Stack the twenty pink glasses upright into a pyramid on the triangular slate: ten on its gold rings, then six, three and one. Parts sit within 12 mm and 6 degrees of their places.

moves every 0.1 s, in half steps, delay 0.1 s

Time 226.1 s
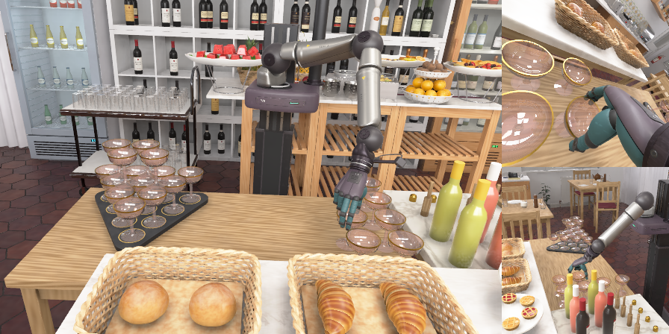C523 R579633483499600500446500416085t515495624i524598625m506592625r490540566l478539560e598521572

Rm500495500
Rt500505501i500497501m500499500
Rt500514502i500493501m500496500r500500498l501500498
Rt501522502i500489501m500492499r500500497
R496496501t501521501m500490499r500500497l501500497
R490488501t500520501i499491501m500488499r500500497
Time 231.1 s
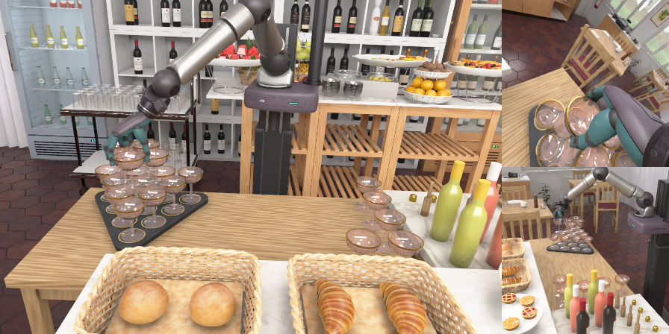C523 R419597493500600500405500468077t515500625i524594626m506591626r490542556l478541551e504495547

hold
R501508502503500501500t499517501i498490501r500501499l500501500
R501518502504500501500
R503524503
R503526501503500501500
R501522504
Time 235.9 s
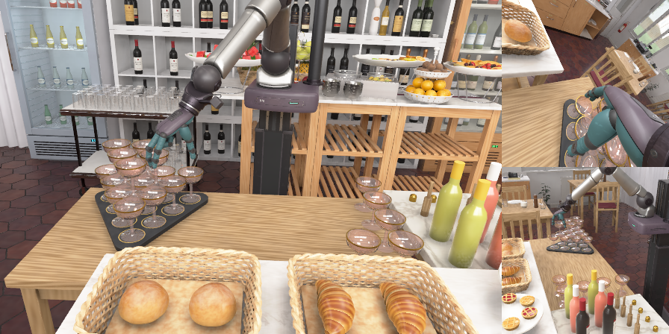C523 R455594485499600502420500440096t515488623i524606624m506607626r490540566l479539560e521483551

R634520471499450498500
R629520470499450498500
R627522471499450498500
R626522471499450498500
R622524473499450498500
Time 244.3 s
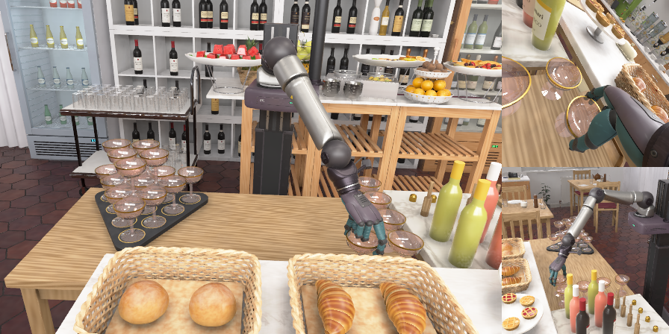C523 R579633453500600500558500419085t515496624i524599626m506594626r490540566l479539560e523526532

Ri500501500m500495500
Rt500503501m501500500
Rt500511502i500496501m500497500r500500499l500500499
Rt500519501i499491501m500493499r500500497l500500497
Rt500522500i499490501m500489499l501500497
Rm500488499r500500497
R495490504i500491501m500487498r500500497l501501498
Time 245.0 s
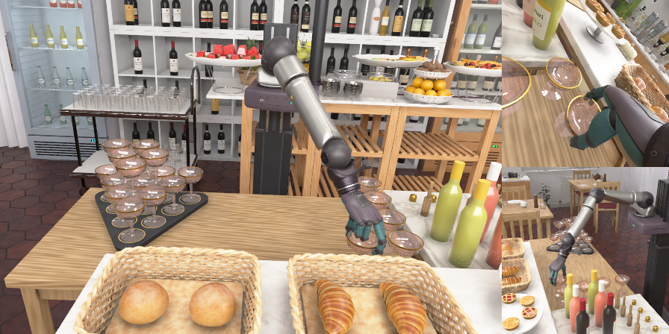C523 R579633453500600500558500419077t515502625i523596626m506593625r490540563l479539557e523526532

R490476508m500487499l500500498
R474460515r500500497l500500498
R457450528i499493501l500500498
R432444541r500501497l500501498
R410442552500498500500
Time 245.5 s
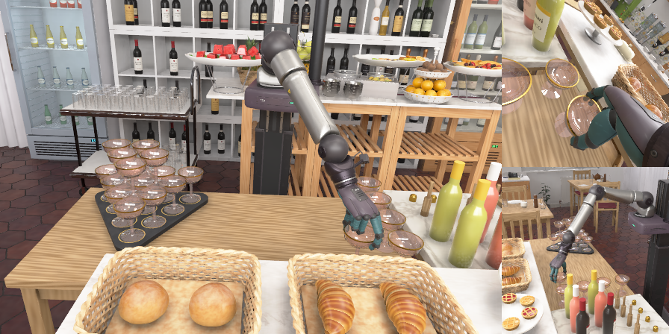C523 R576629455500600500558500419076t515502625i524595626m506592625r491540559l479540554e520521533

R394442562l500501498
R386446569r499501499
R381452573
R379456574
R378458574r500501499l500501499
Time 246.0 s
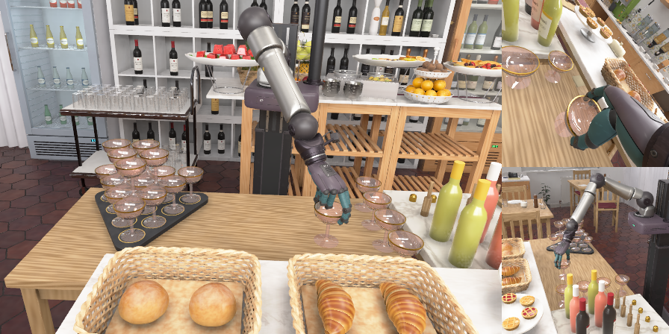C523 R556618467500600499559499419076t515502625i523595626m506592625r490541557l478541552e502506541

R378460574
R378462574502502499500
R378464574502504499500
R378466574500506500500
R378468574500506500500
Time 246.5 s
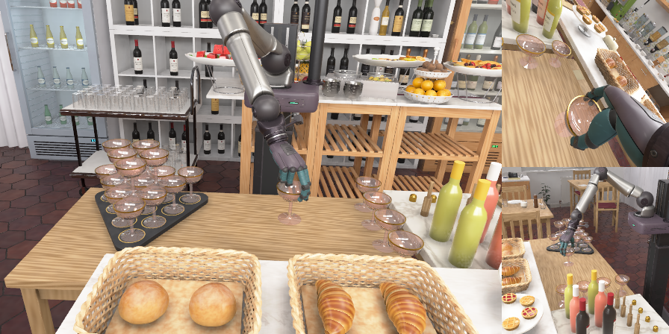C523 R531610481500600500558500419076t515502625i523595626m506592625r490542556l478542551e480498557

R383470570500506500500
R391474565500506500500
R406478558502506499500
R418482550500506500500e447506580
R422484548502508499500e455506577
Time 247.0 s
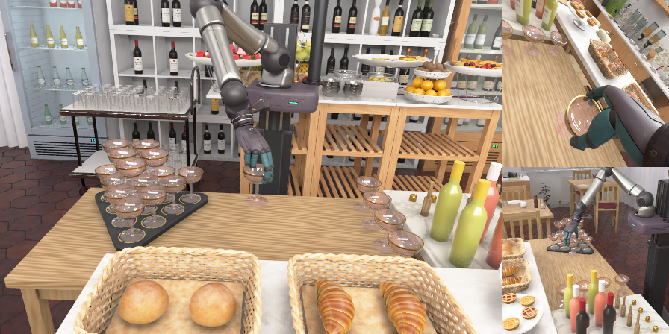C523 R507604496500600500554500416076t515502625i523595626m506592625r490542556l478542551e461495581

R414484551500508500500e454508586
R402482559500510500500e454510599
R390480568500512500500e455512613
R381480573500512500500
R376482575500514500500
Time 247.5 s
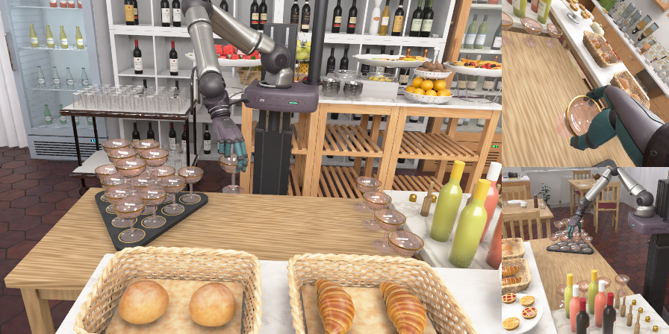C523 R490602506500600499549499413076t515502625i523595626m506592625r490542556l478542551e454497596

R376482575500514500500
R376482575500514500500
R378482574501512502500
R381484573501512502500
R389488566500512500500
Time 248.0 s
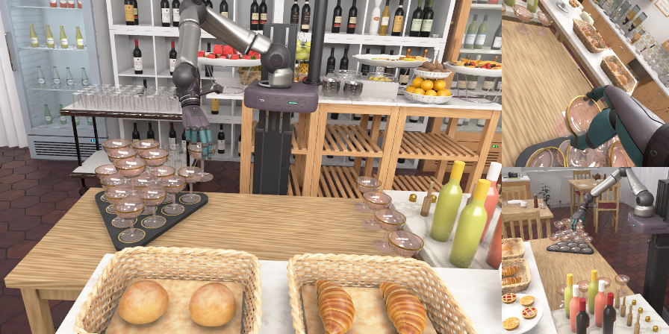C523 R462598522500600499540499408076t515502625i523595626m506592625r490542556l478542551e448502624

R404492559502510499500
R422494548502508499500
R443498537
R464502523
hold
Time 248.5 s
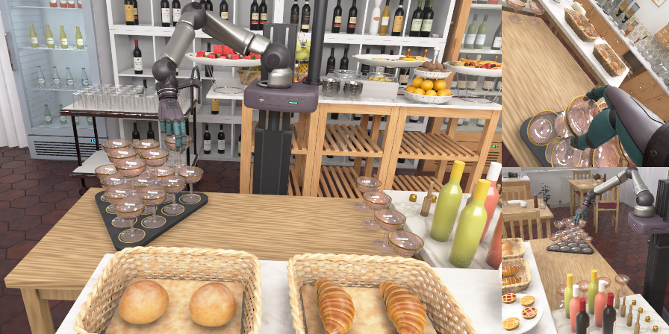C523 R445597532500600500535500406076t515502625i523595626m506592625r490542556l478542551e448505634

hold
R501498502
hold
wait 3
R506498500
hold
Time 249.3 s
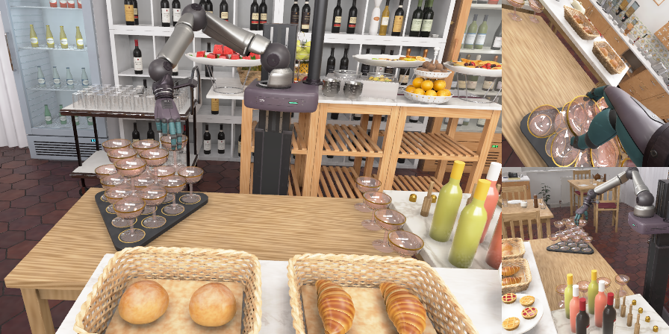C523 R443597534500600500534500406076t515502625i523595626m506592625r490542556l478542551e448506635

hold
hold
hold
R503508503498500501500
R503518503496500499500t499517500i501493501r500501500
R504524505
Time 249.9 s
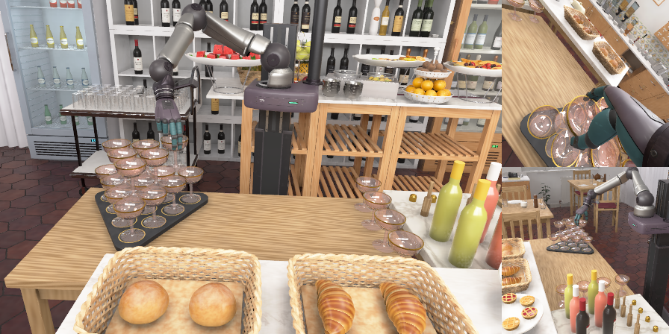C523 R443599534500600500534500406076t515502624i524595626m506592625r490542556l478542551e448506635

R501524504
R501520502
R503518501t501518501i499494501
hold
hold
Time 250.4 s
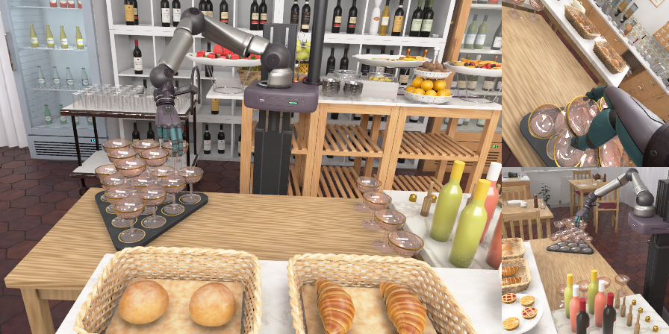C523 R443603534501600498534498406076t514502625i524595626m506592625r490543556l478542551e446510635

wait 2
Rt501509501i500496501m500494500
Rt500499500i500499500m500499500
Rt500498500i500502500m500502500
Rt500497500m500504500
Rt500491499i500505500m500512500r500499502l500499501
Rt501488498i499505500m500513500r500497503l501498505
Rt501491499i499505499m500508500r500498506l500499503
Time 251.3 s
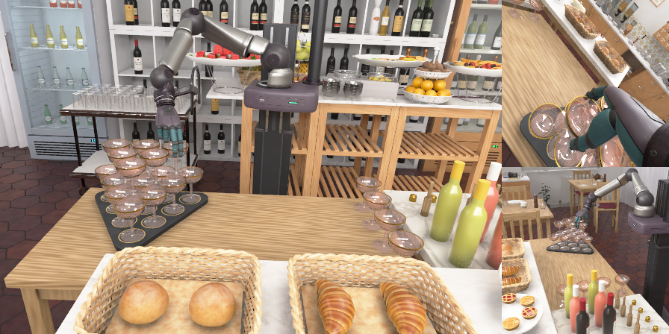C523 R443603534501600498534498406093t514493624i524601626m506601626r490542557l478542552e446510635

Rt500497500i499506498r500499504l501498505
Rl500499504
Ri500503499r500500502
Ri500499500r500500502l500500502
Rr500500502
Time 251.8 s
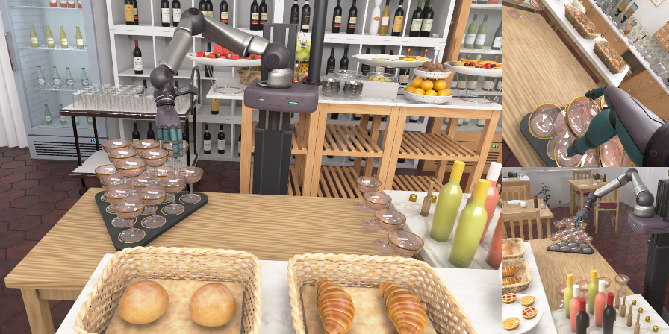C523 R443603534501600498534498406096t515488623i523608624m506606626r490540562l478539558e446510635

Rr500500502l501500501
Rr500500502
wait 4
R503490501
R503474501e505492507
R506458500
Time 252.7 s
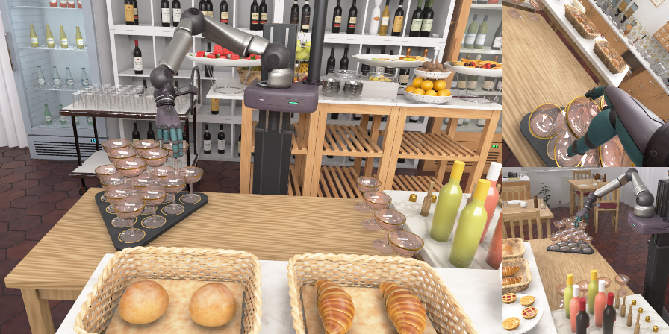C523 R443603534501600498534498406096t515488623i523606624m506606626r490540566l479539559e447509636

R515448499
R535452496
R561464494
R590478490500498500500
R616492485500496500500
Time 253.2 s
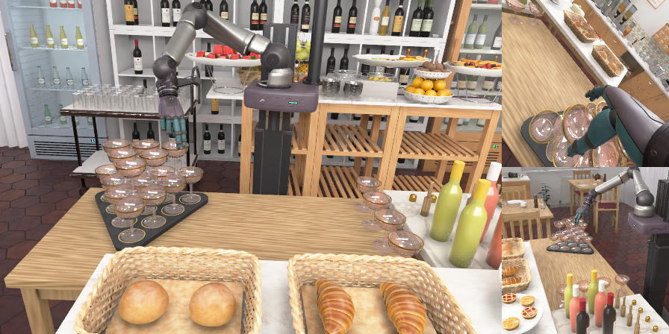C523 R449594533500600498534498406096t515488623i523606624m506606626r490540566l479539559e450501636

R632502484
R642508483500494500500
R645512484
R647514485500494500500
R647516485500494500500
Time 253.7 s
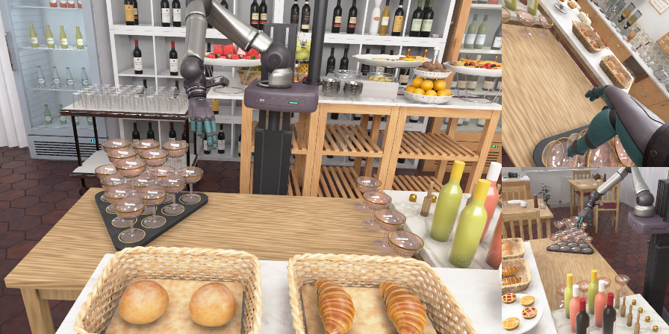C523 R473595530500600499537499407096t515488623i523606624m506606626r490540566l479539559e454492626

R645518486500494500500
R641520485500494500500
R635520485500494500500
R624520487500494500500
R614518488500494500500
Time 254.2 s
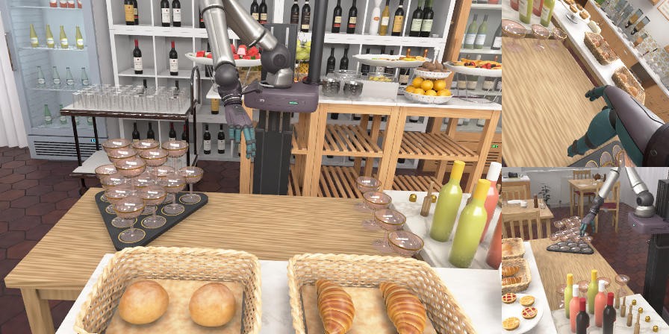C523 R502599526500600499541499409096t515488623i523606624m506606626r490540566l479539559e466479602

R610520487500494500500
R618522487500494500500
R628526485500494500500
R638526484500494500500
R641528485500494500500
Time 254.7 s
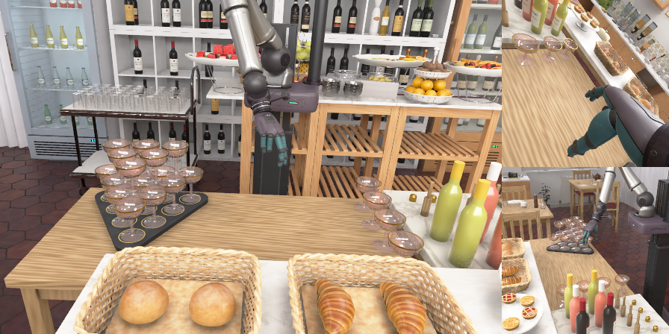C523 R526603523501600499544499410096t515488623i523606624m506606626r490540566l479539559e484474578

R643528484499492503500
R643530484
R643530484500492500500
R643530484500494500500
R641530485500494500500
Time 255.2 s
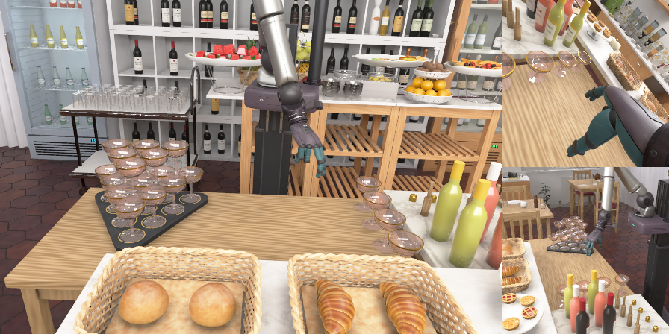C523 R557610518500600500549500413096t515488623i523606624m506606626r490540566l479539559e517477558

R643530484500494500500
R643532484500494500500
R641532485500494500500
R635532485498494501500
R624530487
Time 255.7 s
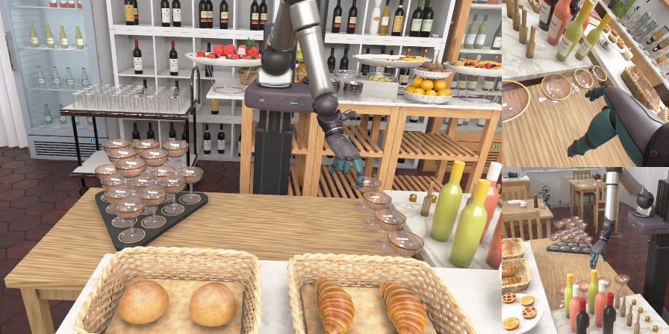C523 R586617514500600500552501415096t515488623i523606624m506606626r490540566l479539559e544484552

R609526490497496499500
R586522491499498498500
R563518493
R541514496
hold
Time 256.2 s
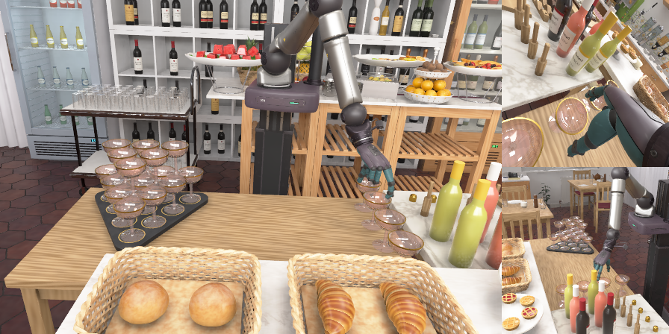C523 R605622512500600500554500416096t515488623i523606624m506606626r490540566l479539559e559490553

hold
hold
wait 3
R495498504
hold
hold
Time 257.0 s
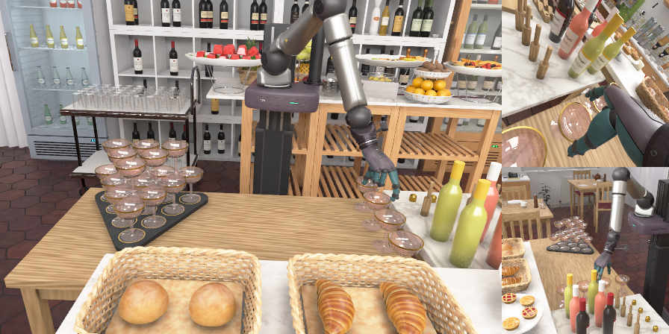C523 R607623511500600500554500416096t515488623i523606624m506606626r490540566l479539559e560491553

hold
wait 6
R496516501
R496532501
R496544501
R499544503
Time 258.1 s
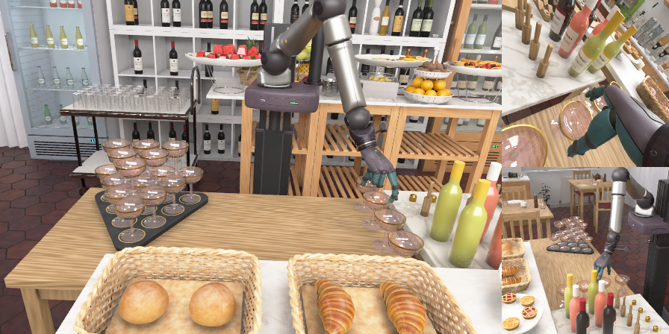C523 R607626512500600500554500416096t515488623i523606624m506606626r490540566l479539559e560494551

R499538503
R499530503
hold
R499508503
hold
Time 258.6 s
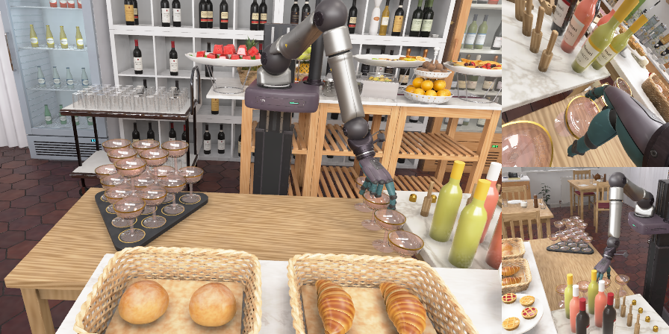C523 R607633512500600500554500416096t515488623i523606624m506606626r490540566l479539559e560499548

hold
hold
hold
hold
hold
R498498501
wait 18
Rt500510502i500492502m500495500
Ri500490502
Rt500509501
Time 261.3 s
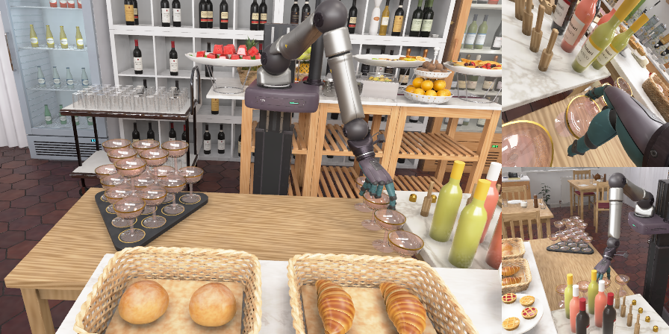C523 R607633511500600500554500416094t515493624i523601625m506603626r490540566l479539559e560500548

Rt500505500i501495500m500496500
Rt500499500i500502500
Rm500496500
Ri500502500m500496500
Rm500496500
Ri500501500m500496500
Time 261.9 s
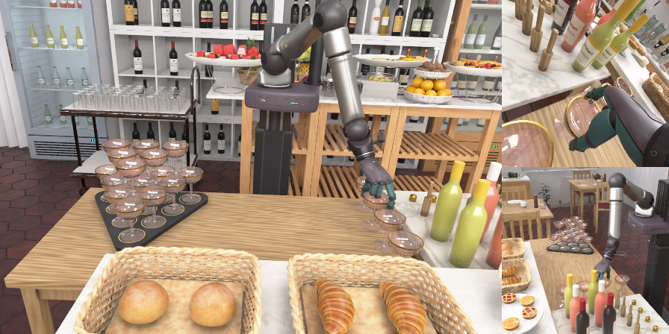C523 R607633511500600500554500416086t515496625i524599626m506595626r490540566l479539559e560500548

Ri500501500m500496500
Rm500496500
Rm500500499
Rt500507501i500497501m500497500
Rt500516502i500493502m500494500r500500497l500500497
R497496503t501521501i499490501m500490499
R487488505i499490501m500490499r500500497
R472476505m500489499r500500497l501501498
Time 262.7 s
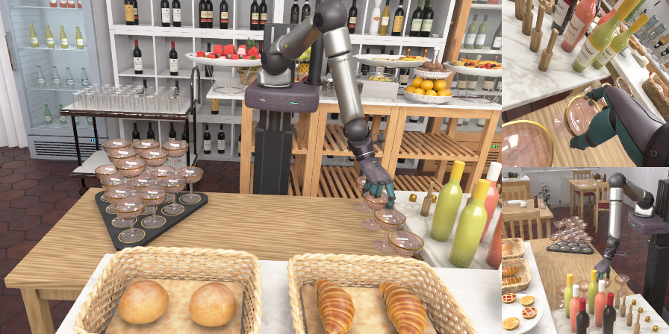C523 R607633512500600500554500416079t515501625i524598626m506592625r490540563l479539557e560499548

R448464509500504500500t500516501m500488499l501501498
R426456513500508500500r500500497l501501498e444456504
R404450516500514500500r500500497l500500498e429448508
R383446517500520500500
R371444519500522500500r500501498l500500498
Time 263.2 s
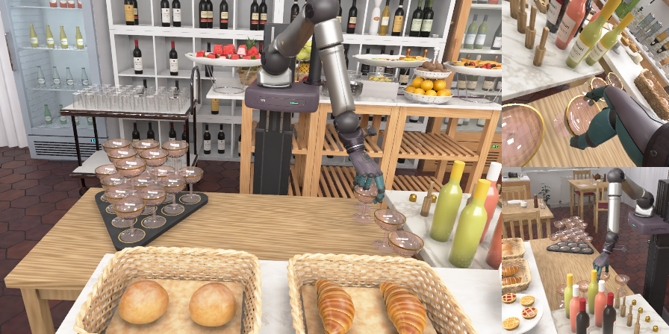C523 R596627513500600500551500414077t515501625i523596626m506592625r491540559l479540554e552493549

R366444521500524500500
R364444522500526500500
R361446521500528500500r499501499l500501499
R360446519500530500500
R360446519500532500500
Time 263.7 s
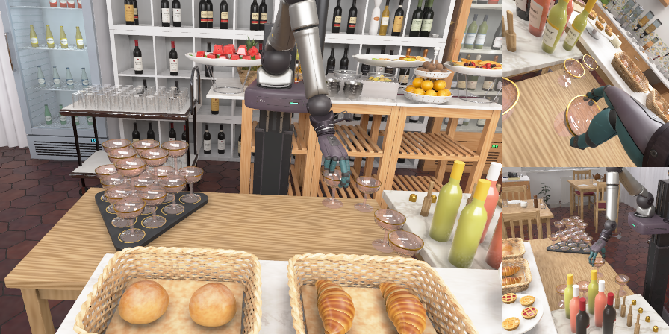C523 R570616517500600499535499406077t515501625i523596626m506592625r490541557l479541552e534480554

R360446519501532502500t499517500r500501499
R360446519501532502500
R360446519500534500500
R360446519500534500500
R362446516500536500500
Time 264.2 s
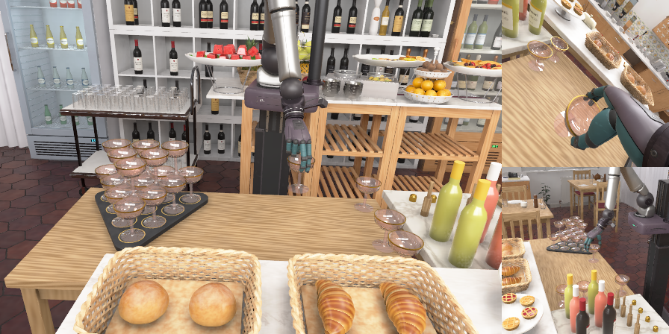C523 R542605520500600499514499401076t514502625i523596626m506592625r490542556l478541551e520469566

R362444516500536500500
R363444514500536500500
R363442514500536500500
R362442512501536502500
R362440510501536502500
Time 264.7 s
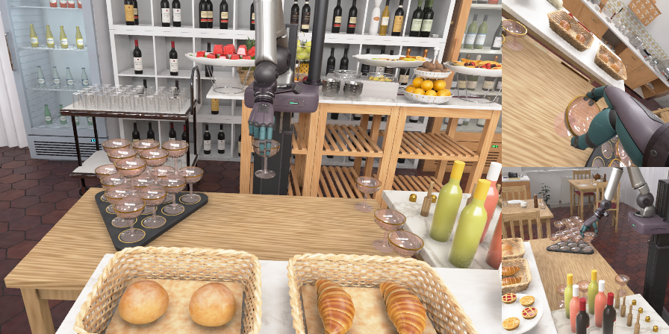C523 R514594523500600499488499401076t514502625i523596626m506592625r490542556l478541551e511461583

R362438505500536500500
R365436502500536500500t501516501r500501500
R365434496500536500500
R366434493501534502500
R365436490500534500500
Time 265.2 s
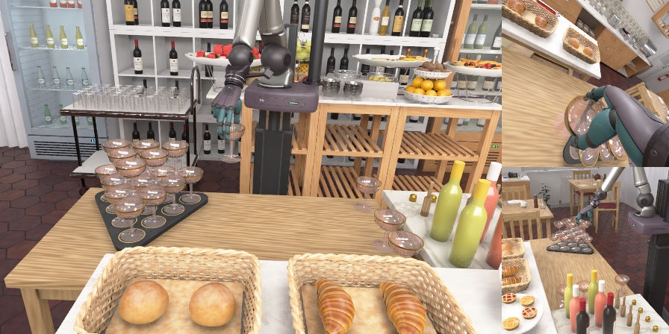C523 R484581523500600500461500408077t515502625i523596626m506592625r490543556l478541551e509456597

R363442490500534500500
R360452493500534500500
R358460498501532502500
R355468504501530502500
R353472509500530500500
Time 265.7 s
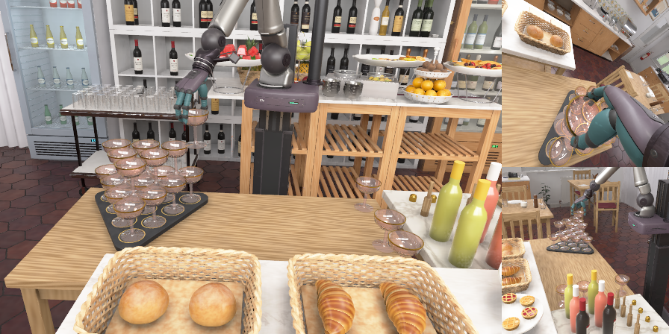C523 R458571522500600500443500418077t515502625i523596626m506592625r490543556l478541551e507457597

R352478513500528500500
R353482515498528501500
R357488516499524503500
R362494518499522503500
R377502517501520502500
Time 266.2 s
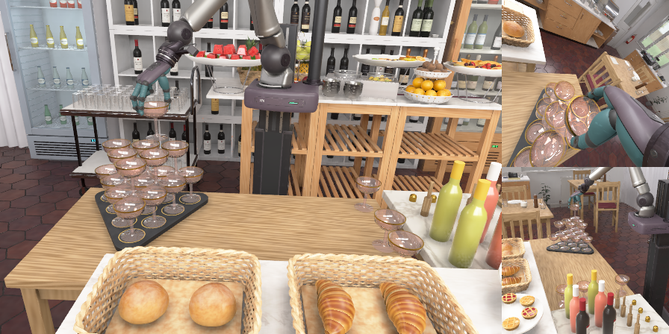C523 R426567524500600500427500432077t515502625i523596626m506592625r490543556l478541551e495462592

R398510516500516500500
R425516511
R452520508
R477516506
hold
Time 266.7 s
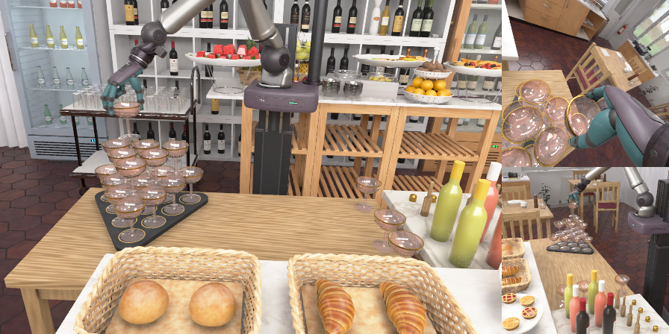C523 R408570526501600500421501438077t515502625i523596626m506592625r490543556l478541551e486467589

hold
hold
R503498501
hold
R504498501
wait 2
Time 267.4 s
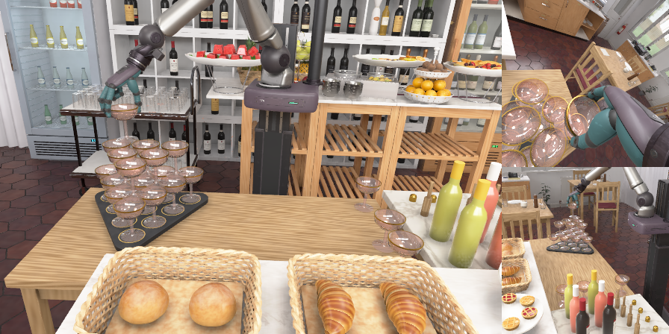C523 R407571526500600500421500438077t515502625i523596626m506592625r490543556l478541551e485468589

R503496501500502500500
hold
hold
hold
R502508506501500502500
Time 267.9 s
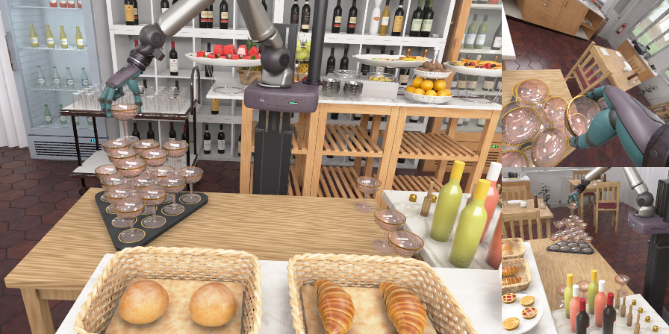C523 R407571526500600500421500439077t515502625i523596626m506592625r490543556l478541551e486468588

R503516508501500504500
R503524508
R504524505
R503522503501500502500
R503516501
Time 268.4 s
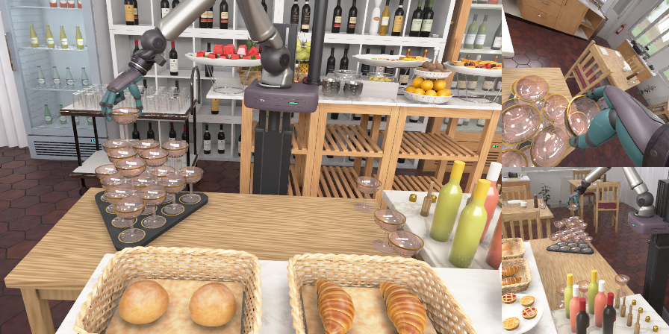C523 R408575527499600501421500439077t515502625i523596626m506592625r490543556l478541551e485469587

R501510502
hold
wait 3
R503498501t501508501i500496501m500494500
Rt500501500i500499500m500499500
Rt500498500i500502500m500502500
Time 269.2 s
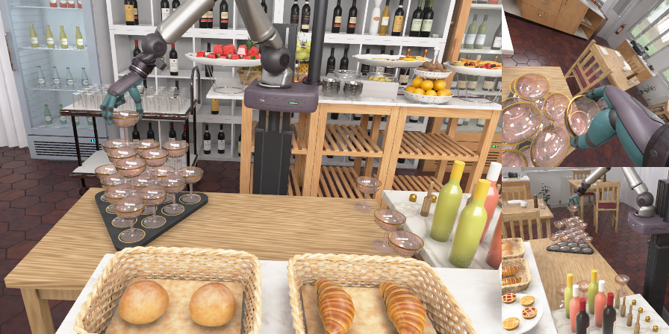C523 R407577527498600501421499439079t515501625i524596626m506592626r490543556l478541551e484470586

Rt500496500i500500501m500504500
Rt500491499i500506499m500514500r500499502l500499501
Rt500489498i500507498m500513500r500500504l500499504
Ri500508497r500499504l500499503
Rt500497499i500503499l501499505
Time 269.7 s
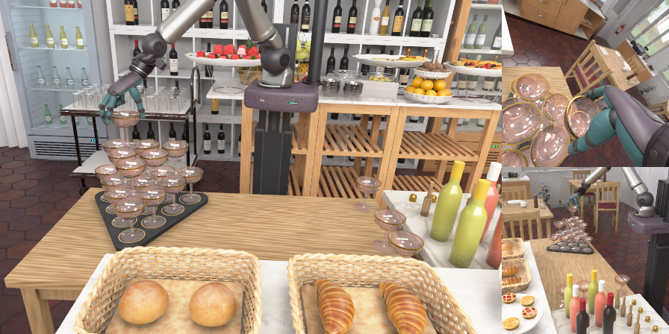C523 R408577527498600501421499439096t515488623i524605624m506606626r490542560l478540554e484470586

Rr500497504
Rr500498504l501499504
Rr500499504l500500502
hold
Rl500500501
Rr500500501
